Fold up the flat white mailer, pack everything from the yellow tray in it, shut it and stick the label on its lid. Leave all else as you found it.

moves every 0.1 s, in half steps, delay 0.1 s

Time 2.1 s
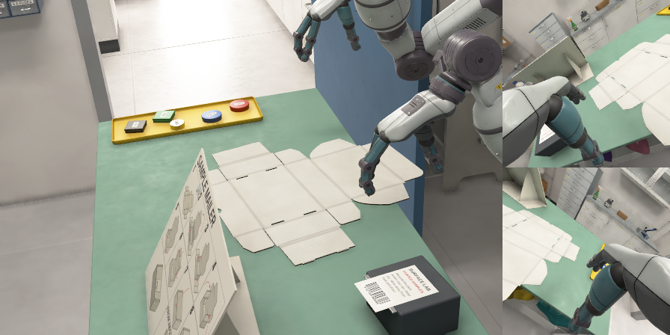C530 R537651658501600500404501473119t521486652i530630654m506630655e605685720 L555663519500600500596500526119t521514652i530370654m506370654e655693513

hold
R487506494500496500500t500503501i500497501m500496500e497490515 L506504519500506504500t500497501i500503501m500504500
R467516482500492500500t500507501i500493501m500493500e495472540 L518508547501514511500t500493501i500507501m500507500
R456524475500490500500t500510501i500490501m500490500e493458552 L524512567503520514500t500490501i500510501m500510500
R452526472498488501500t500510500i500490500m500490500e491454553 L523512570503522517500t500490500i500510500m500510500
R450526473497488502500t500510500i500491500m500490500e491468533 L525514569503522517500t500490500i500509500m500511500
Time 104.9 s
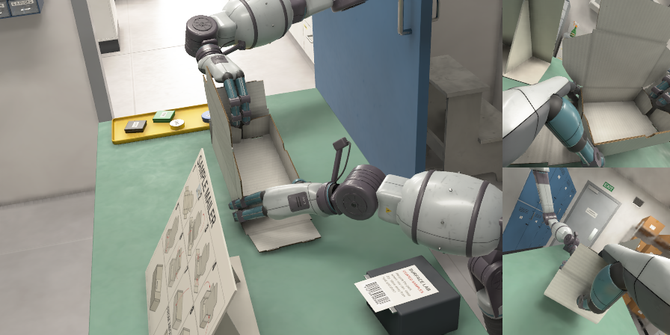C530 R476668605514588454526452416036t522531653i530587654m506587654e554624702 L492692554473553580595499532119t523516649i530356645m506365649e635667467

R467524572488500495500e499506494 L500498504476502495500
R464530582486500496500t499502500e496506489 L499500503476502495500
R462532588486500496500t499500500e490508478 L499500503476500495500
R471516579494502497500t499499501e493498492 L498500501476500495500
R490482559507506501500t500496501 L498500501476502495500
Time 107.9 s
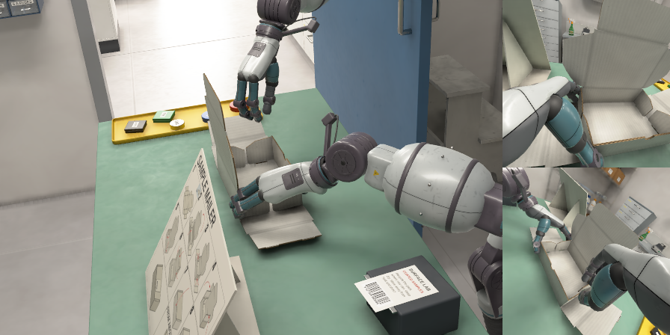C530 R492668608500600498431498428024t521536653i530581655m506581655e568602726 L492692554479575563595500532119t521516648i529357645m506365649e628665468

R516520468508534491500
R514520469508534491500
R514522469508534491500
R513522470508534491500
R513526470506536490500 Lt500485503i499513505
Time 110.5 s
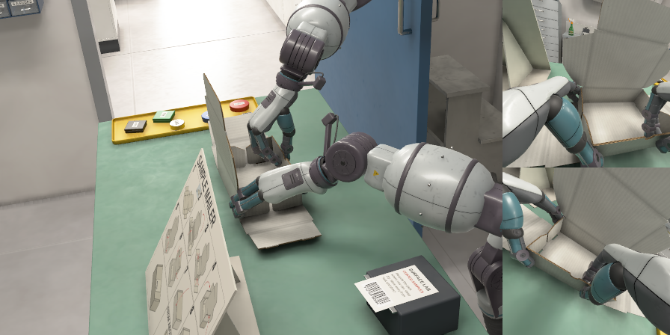C530 R499691594517598504404518476000t522547653i530566654m506567654e558625706 L492692554479575563595500532119t522516648i529357645m506365649e628665468

Rt503527488i499482491m501490495
Rt503527489i499481492
Rm501490496
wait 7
R502498499
hold
hold
Lt500486504i498512505
hold
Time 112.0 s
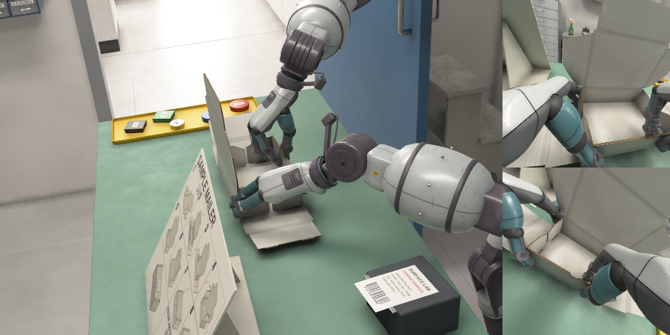C530 R500691594517598505404517476000t522547653i531565654m506565654e558625706 L492692554479575563595500531119t521517648i529357645m506366650e628664468

Lt499488503i498510504
Lt500495501i500503501m501500500
Lt500499500i501499500m500499500
Lt500500499i501499499m500499499
Lt500501499i500500499m500498499
Lt499501499i500500499m500498498
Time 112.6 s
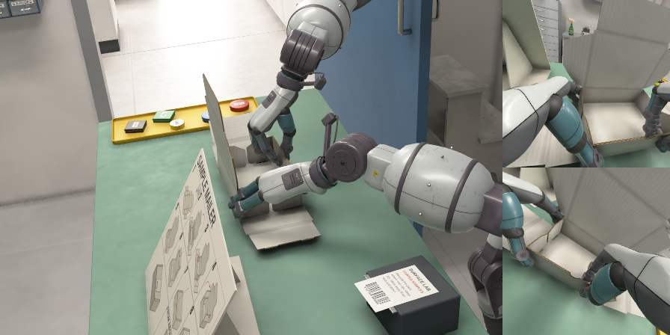C530 R500691594517598505404517476000t522547653i531565654m506565654e558625706 L492692554479575563595500532119t522518648i529354644m506365649e628665468

Lt501503499i500498498m500496498
Lt506509496i501495496m500493496
Lt499511494i501496496m500492496
Lt498509495m500493497
Lt497504498
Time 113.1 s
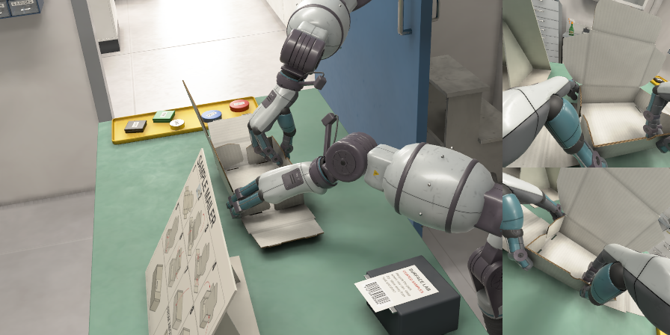C530 R500690594517598504404517476000t522547653i531564654m506565654e558625706 L492692554479575562595500532119t523529643i529349639m506356644e628665468

Li501500500
Li501501501m500499500
hold
Li501502501
L498502501508504502500
L495504503519508505500i501503502e503490485
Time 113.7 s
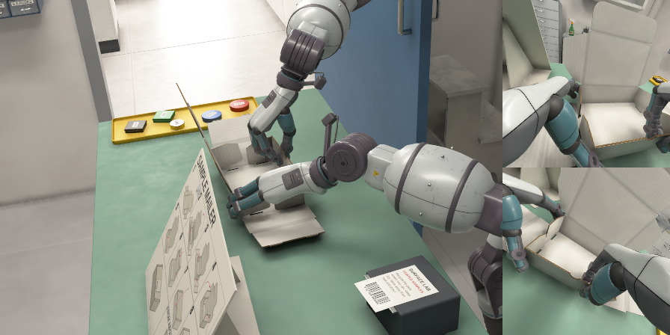C530 R500690594517598504404517476000t522547653i531564654m506565654e558625706 L492692554479574564595500531119t522532642i530349639m506353644e628665468

L494504501524508505500
L493504499525508507500i502503502
L494504501525510507500
L492504502525508507500
L493502504519504505500i501503502
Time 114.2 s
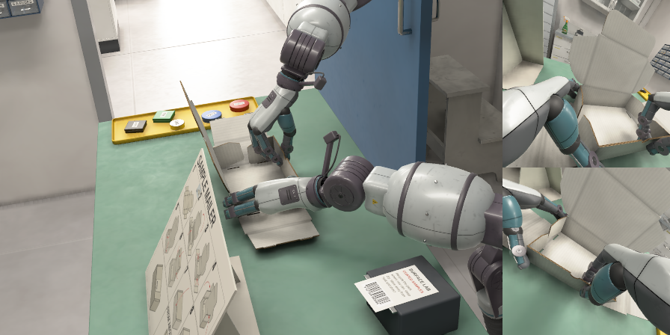C530 R500690594517598504404517476000t522547653i531565654m506565654e558625706 L490693555481556580597500524119t522532642i531350640m506353644e628661463

L497504506512502505500
L499502510508502502500
L500502512508500502500
L499502510505500502500
hold
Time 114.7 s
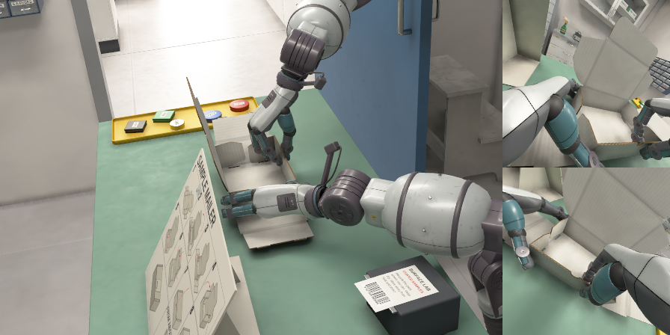C530 R500691594517598504404517477000t522547653i531565654m506564654e558625706 L489693557480548585597500523119t522531642i531350640m506353644e628661464

R499500498 Li500503502
Li500502501m500501501
Lt500496502i499501500m500505504
Lt500493504m500508506
Lt500490506m500501500
Lt500494504i500503502m500502500
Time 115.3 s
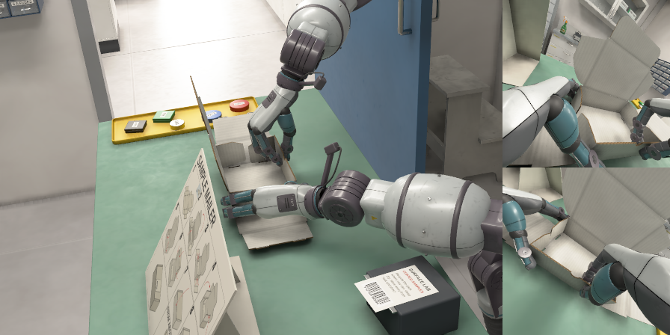C530 R500691594517598504404517477000t522547653i531565655m506564654e558625706 L489693557480548585597500523119t521527644i529350640m506355647e628661464

Lt500491503i500509505m500507501
Lt502482505i500516507m500512503
Lt502479506i500516506m500513503
Lt501480505i500514505m500514503
L502502503t501481505m500514503
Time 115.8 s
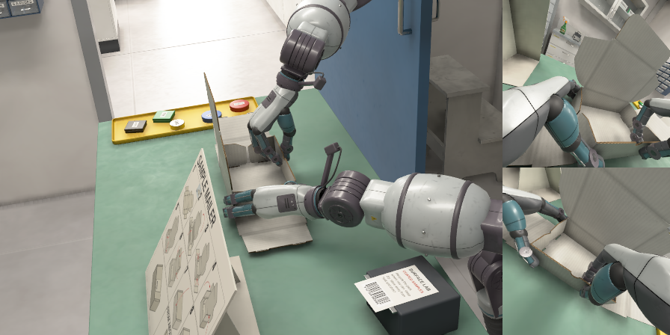C530 R500691594517598504404517477000t522547653i531565655m506564654e558625706 L489693557480548585597500523119t522519647i529358643m506358647e627661463

L505502504m500514503
Rt504528488
hold
hold
hold
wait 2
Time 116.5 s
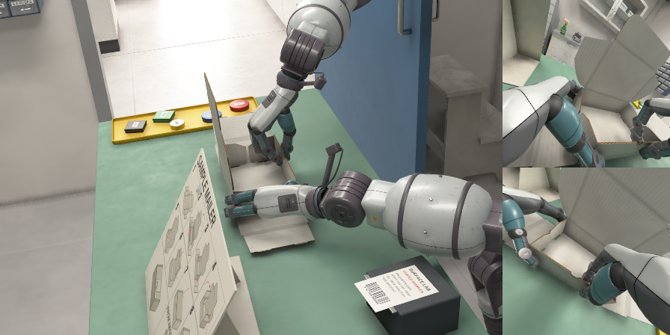C530 R500691594517598505404517477000t522546653i531565654m506564654e558625706 L490693557479548585597501524119t522519647i529359644m506359648e628661464

Lt499483504m500514503
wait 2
Rt502516495i499490496m500496498
Rt500501500i500499500m500499500
Rt500499500i500501500m500501500
hold
Rt501501499i500501500m500502500
Rt501501499i500502500m500502500
Rt501498499i500505500m500505500
Rt501494499i500510500m500510500 Li501509504
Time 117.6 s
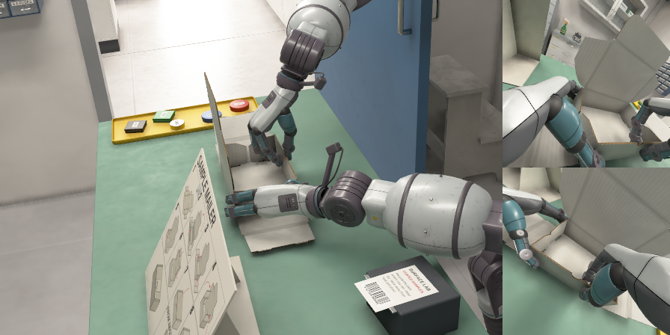C530 R500691594517598505404518476004t521543653i531567655m506567654e558625706 L490693557479548585597501524119t523519647i529360644m506360648e628661464

Rt500489499i500512500m500513500
Rt500487500i499512500m500513500 Lt497483505
Rt499490500i499511500m500511500
Rt500496501
Ri500504500
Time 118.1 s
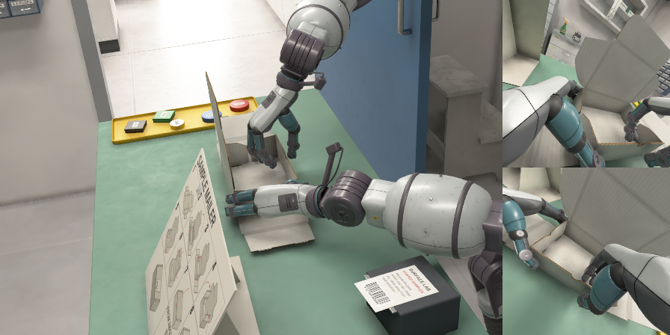C530 R500691594517598504404518476036t521528653i530584654m506585654e558625706 L490693558479548585597500523119t522520647i530360645m507360648e628661464

Rt500501500
Rt500501500
hold
R500484500
R500448500
R496432505498492501500
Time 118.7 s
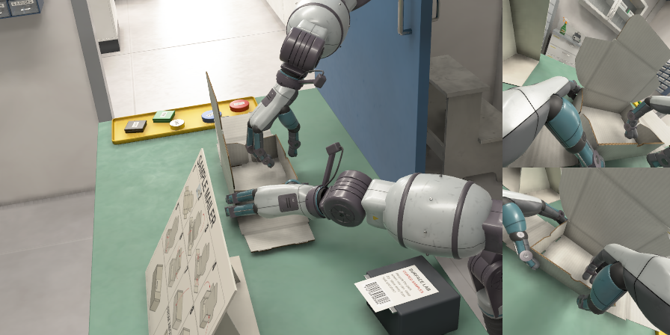C530 R500686594517598504404517476038t522529653i530587654m506586654e558623706 L490693558479548585597501523119t522520647i530360645m507360648e628661464

R490448510499478503500
R484468516499468503500
R481472520498464504500
R480472521498464504500
R481474523497464502500e507460528 Lt499482505i500508503m499513503
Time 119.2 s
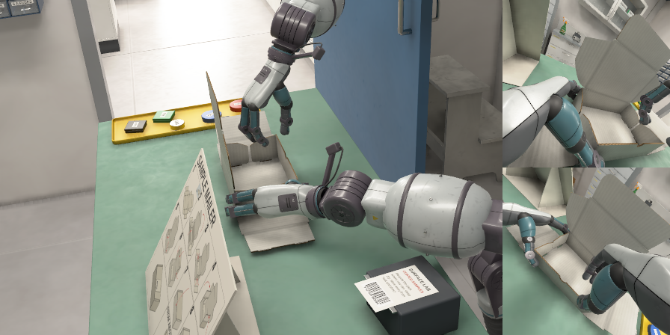C530 R495675598512599507414514451038t522529653i530587654m506586654e559614713 L490693557479548585597501523119t522520647i530360645m507360648e628661464

R480476525497464502500
R478476526495464503500
R478478531495464503500
R480480537495464503500
R478482542493464504500
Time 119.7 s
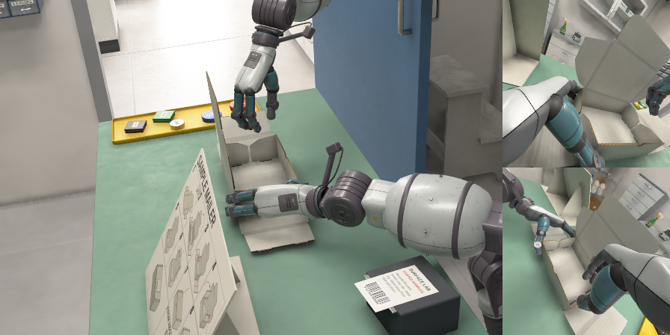C530 R490669606506600507436510424038t522529653i530587654m506586654e562606719 L490693557479548585597501523119t522520647i530360645m507360649e628661464

R475484549491464505500
R473488554489464504500 Lt500482504i500507502m499514502
R472488560489466504500
R472492564489466504500
R475496565486466503500
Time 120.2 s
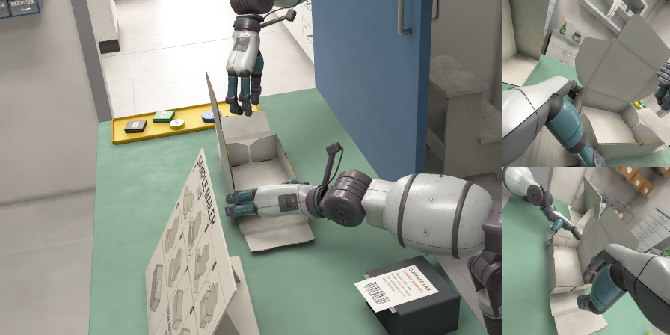C530 R483665621500600499464499407038t522529653i530587654m506586654e568599726 L490693558480548585597501523119t523520647i530360644m507360649e628661464

R472500564483468503500
R472506564481470504500
R472512564479472503500
R475518565475474500500
R474524563472476500500e495528487
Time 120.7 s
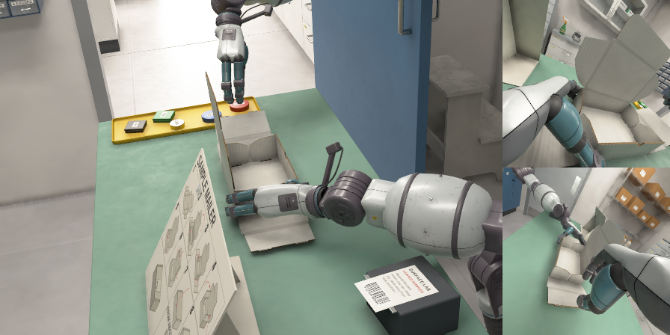C530 R475666637500598479491479403038t522529653i530587654m506586654e570602727 L490693558480548585597501523119t523520647i530360644m507360649e628661464

R474528563470478501500
R474528560472478500500
R474530560474478499500
R478524547479482500500
R490514522490490499500
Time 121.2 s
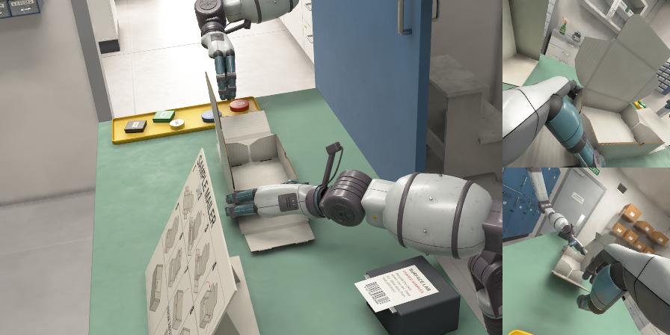C530 R469672652505589454510454412038t522529653i530587654m506586654e565614719 L490693558480548585597500523119t523520647i530360644m507360649e628661464

R500506504499496498500
Lt498483504m499515503
hold
hold
hold
R497502499
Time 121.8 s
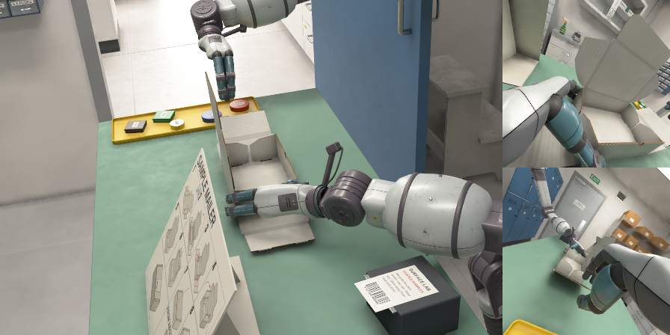C530 R469673653506588453511453412038t522529653i530587654m506586654e564615717 L490693558480548585597500523119t523520647i530360644m506360649e628661464

hold
hold
hold
R503528498493498499500
R506556494486496499500
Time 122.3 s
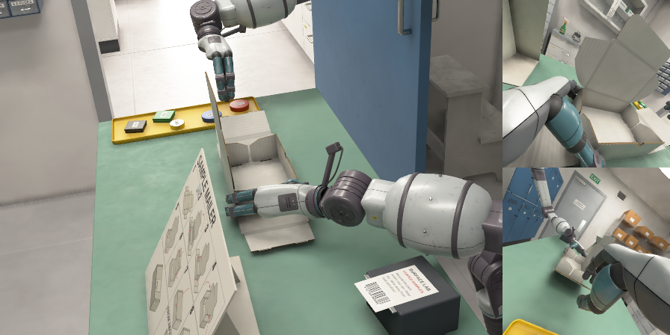C530 R469675653506587452511451413038t522529653i530587654m506586654e564616716 L490693558480548585597500523119t523520647i530360644m506360649e628661464

R508570493482494496500e485546462 Lt497484504i500506503
R506564490483494498500e484542459
R504552475487496498500
R507538459489498497500
R507508455489500497500
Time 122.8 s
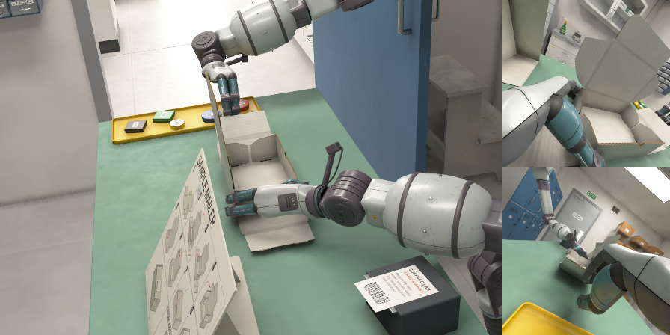C530 R471688647510579439513438422035t522529653i530587654m506582652e561627706 L490693557479548585597501523119t520520647i529359645m506360649e628661463

R509490447489500497500m500505502
R508472438492498498500m500507503e510520497
R508462438495498498500m499506502
R510460437495500498500
R511462439492500498500e510516497
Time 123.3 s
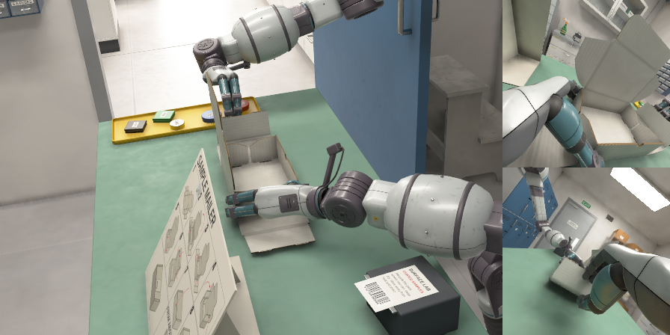C530 R473681632511573433512432428039t522529653i530587654m505589655e563631706 L490693557479548585597501524119t521520647i530359645m506360649e628662464

R509472447493500499500m500500501e509526488
R507482455496500500500
R507488459m500499500
R506488458
R510494444
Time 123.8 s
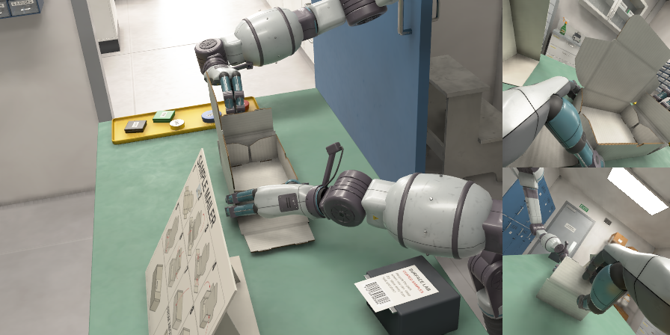C530 R475675619512571431512430430038t522529653i530586654m505588655e565635704 L490693557479548585597501523119t521520647i530359645m506360649e628661464

R513502433502500499500m501500500
R511516439510500501500e495504491 Lt500484504i501506502m499516503
R507526455515500503500e492494498
R503520477511500503500
Rm499500499
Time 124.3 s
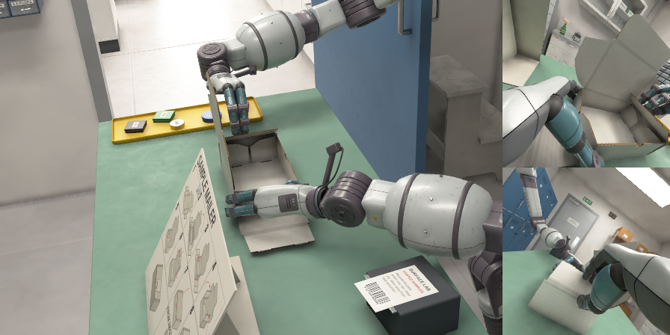C530 R477678607511577437513436425037t522529653i530586654m506587655e563636702 L490693557479548585597501523119t521520647i530360644m506360649e628661463

R501512493500500500500
R501512493
Rt500502500i500498500
R502512492502500499500t500507499i500495499m500498500
R498524488514500501500t501512497i500491498m500496499
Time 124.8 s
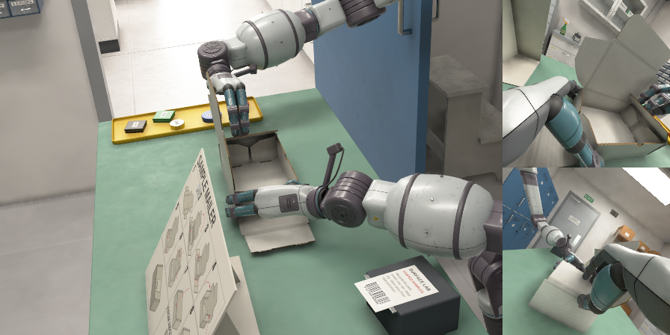C530 R477678607511578438513437423035t521531652i530586654m505586654e563635703 L490693557479548585597501523119t521520647i530360644m506360649e628661463

R495534482525500504500t501512498
R495532480528500505500t500504500i500496499m500499500
R500530479528500505500t499496502i500501501m500501501
R501526481526500506500
R503528480525500504500
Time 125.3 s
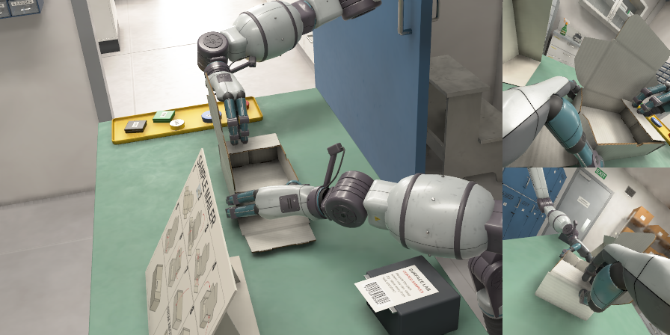C530 R477684605507591460515459410029t522534652i530582654m505584653e559630703 L490693556479548585597501524119t521520647i530359644m506360649e629661463

R501516486524500505500t500499501i500501500m500501501
R501514490525500504500i500501500
R501520490525500504500t500502500i500502500
R500520491524500505500t500502499e483482494 Lt501484504i500505502m499517503
R501522493523500503500e483484491
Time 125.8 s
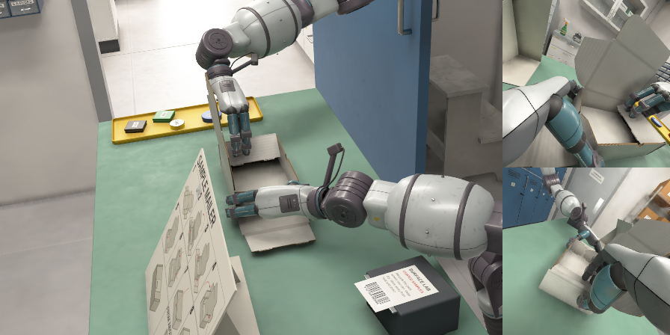C530 R477687603503598481517481403036t522528653i530584654m505586654e555625702 L490693557479548585597501524119t521520647i530359644m506360649e629662463

R500524496523500503500t500506499i499499500e484490488
R499538498517500502500t501509499i499498500e488500486
R497548502512500500500t501510499i500497500 L499502507
R495536503t501510499m500499500
R498518504t501510498i500497499m500497499
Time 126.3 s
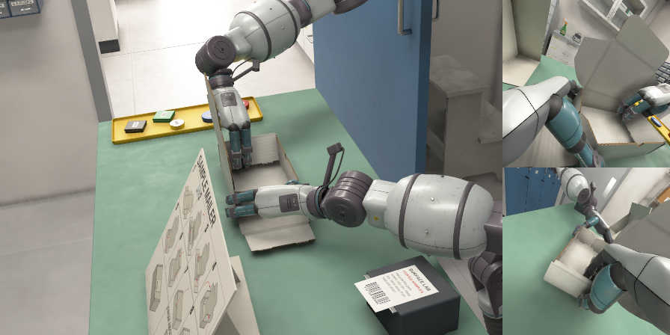C530 R476695604501600495517495402033t522531653i530583654m505585654e553625699 L490693557479548585597501524119t522520647i529359644m506360649e629662464

R498508505t501510498i500496499
R498508505t500511498i500495499m500497499
R500508504500500500500i500495499
R500508504t501510498i500495499m500497500
R500506504497500499500t501510498i500494499m501497500
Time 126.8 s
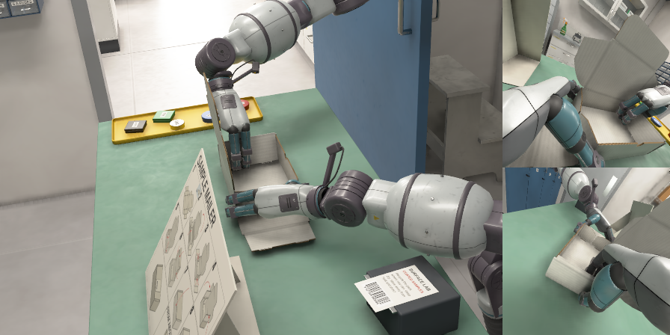C530 R476696605501600495517495402024t522537652i530581654m505582654e553625700 L490693557479548585597501524119t522520647i529359644m506360649e629662464

R498502505495500498500t501511497i500493498m501497499
R498500505495500498500t501512497i500493498m500496499
R500500504495500498500t501512497i500493498
R499498503492500498500t501512497m500497500
R499498503492500498500t502513496i499493498m500497499
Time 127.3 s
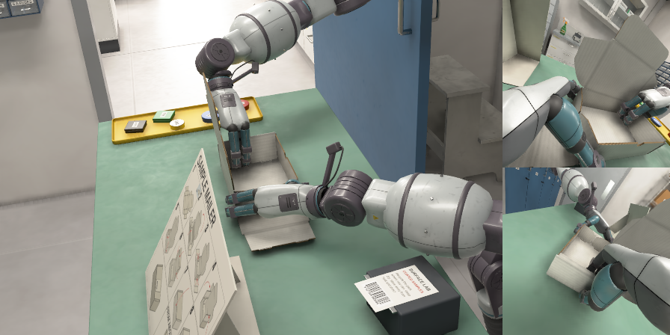C530 R476696606502599490517490402017t522540652i530577653m506578653e554626701 L490693557479548585597501523119t523520647i529359644m506360649e628661464

Rt502514496i499492498m500496499 Lt498484504
R500500500t502515496i499491498
Rt502516496i500491498m500496499
Rt502517495i500490497m500495498
Rt502519494i500489497m500494498
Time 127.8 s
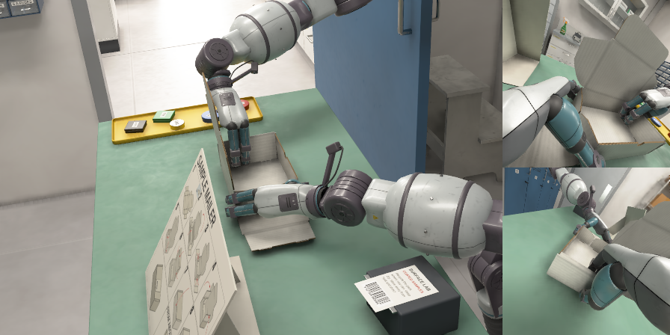C530 R475696607502599488517488402014t522542652i530576653m506577653e555626701 L490693557479548585597500523119t523520647i529359644m506360649e628661464

Rt502520493i500488496
Rt503521493m501494498 Lt497484504m500517503
Ri500488496
R501500497500500500500t503522492i499487496
R502502495505500502500t502523492m500494498
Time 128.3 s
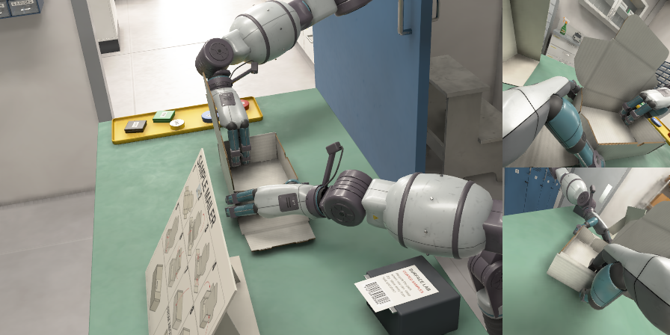C530 R475696607502599489517489402012t522543652i530574654m506575653e555626701 L490693557479548585597500523119t522520647i529359644m506360649e628661464

R501504493508500502500t501513496i500493498m500497499
R500504491508500502500t500501500i501500500m500501500
R501504493504500500500m500501501
R500504496499500498500t500509498i499496499m500499500
R498504501495500498500t501521494i499489497m500495499
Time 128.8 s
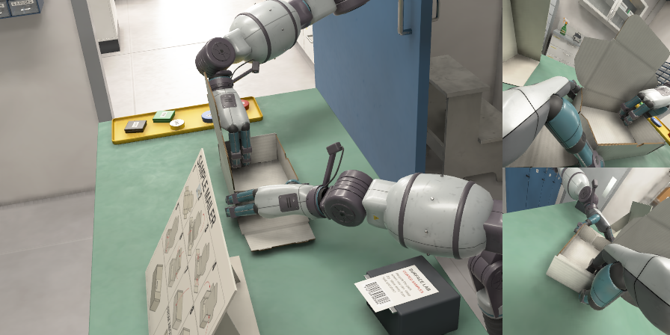C530 R476696606501600494517494402016t522539653i530574654m506576654e554625700 L490693557479548585597501524119t521520647i529359644m506360649e629662464

R498502501493500499500t503532488i499482494m500491497
R498500501493500499500t504534486i499481492m500491496
R499498498492500498500t504534486i499481492m500491496
R499496498492500498500i500481492
R501496497492500498500t504531487m501491496
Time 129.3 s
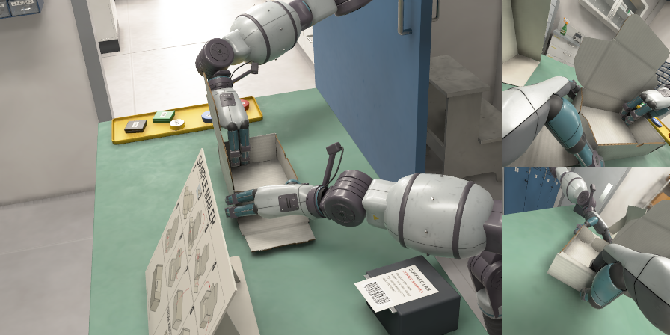C530 R475696607502599488517488402007t522545652i529572654m505573653e555626701 L490693557479548585597501524119t521520647i529359644m506360649e629662464

R499496498493500499500
hold
hold
hold
R501498497495500498500
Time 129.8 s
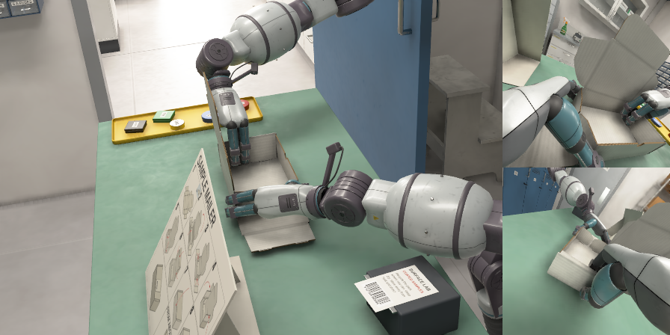C530 R475696607502599486516485402007t522545652i531572654m506573654e555627701 L490693557479548585597500524119t521520647i529359644m506360649e629661464

R501498497489500497500
R500500500487498498500
R502500499487498498500
R501498497487500498500
R501498497487500498500
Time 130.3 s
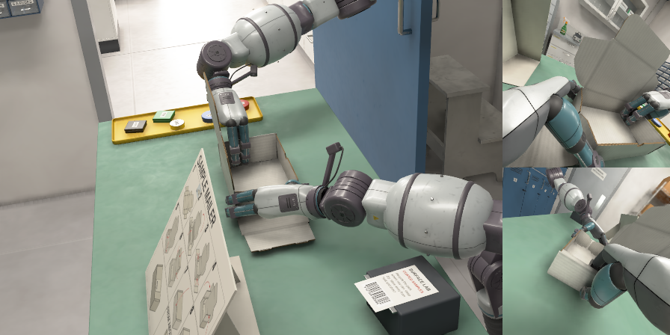C530 R475696607504597477516477404007t522546651i531572654m506573654e557629702 L490693557479548585597500524119t521520647i529359644m506360649e628661463

hold
R500498496495500498500i498479491m500489495
hold
hold
hold
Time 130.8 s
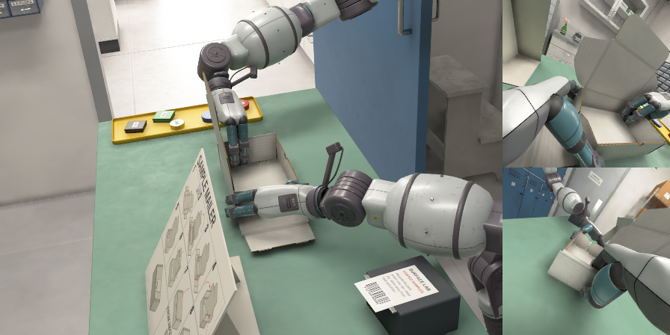C530 R475696607504596474516474405006t521546651i528573654m506573654e558630701 L490693557479548585597500524119t521520647i529359644m506360649e629662464

Lt499491503i501502501m500508502
Lt501500500i500500501m500500501
Lt500501500i500499500m500499500
Lt500501499i500500499m500500499
Lt497500500i500500499m500500499
Lt499500500i500500499m500499499
Rt505528488m501489494 Lt501504498i500495496m500495496
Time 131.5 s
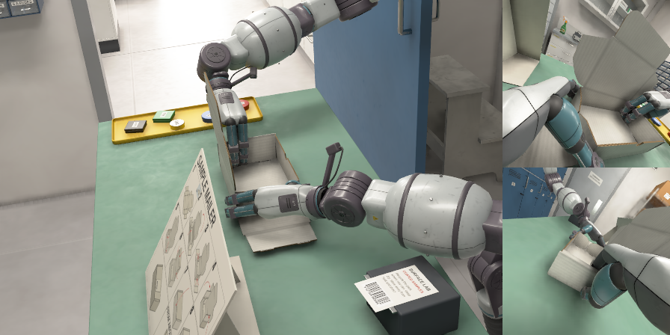C530 R475696607504596474516473405006t521547651i528572654m506574654e558630701 L490693557480548585597500523119t519524645i529356642m506358648e628661463

Lt503510495i500488491m500491492
Lt501511494i501486490
Lt499509493i501492494
Lt500503497i500499500
Lt501499500i500503503
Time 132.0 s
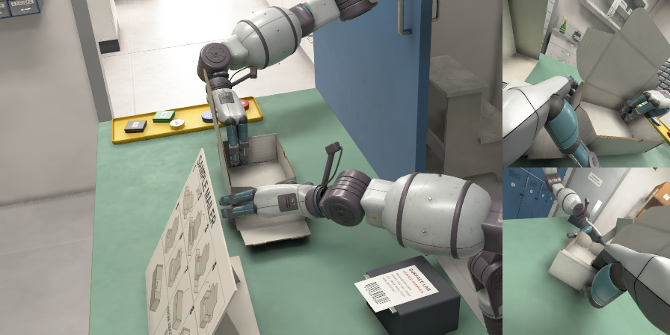C530 R475696607504596473516473405005t522547651i528573654m506573654e558630701 L490693558480549585597500523119t520537637i530343632m506349640e628661464

Lt501500500i500499500
Li500502503
Li500504505
Li500506505
Lt500492504i500504501m500503501
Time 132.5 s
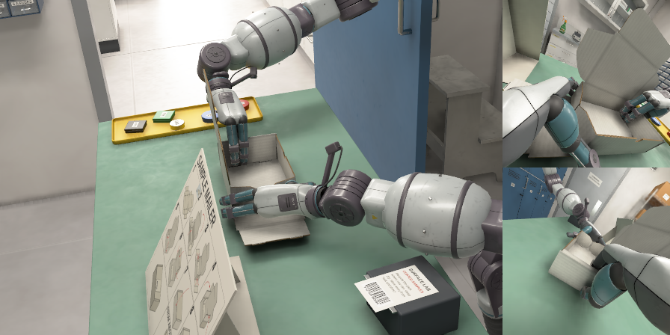C530 R475696607505596473516473405005t522547651i528573654m506573654e558630701 L490693558480548585597500523119t521538637i530346637m506348640e628661464

Lt500494503i500501499m500502501
Lt500495503m500502501
Li500501501m500503502
L497496479495506498500t501497503i500502502
L492490438485514497500i500503502m500504502
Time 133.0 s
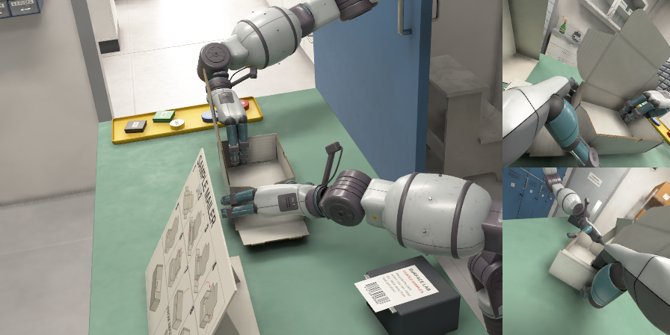C530 R475696607505596473516473405005t522547651i528573654m506573654e558630701 L490693557481549585598500522119t521534639i530347637m506349640e627659461

Rt504526489 L511482422476514495500t500496503i500503501e483418422
L555478446471506493500t500504498i500500501m500497498e529452438
R503502501502500499500 L573474479473508497500m500497498
R503498501505500502500 L555464499478520501500
R500498500508500502500 L526466506483532503500
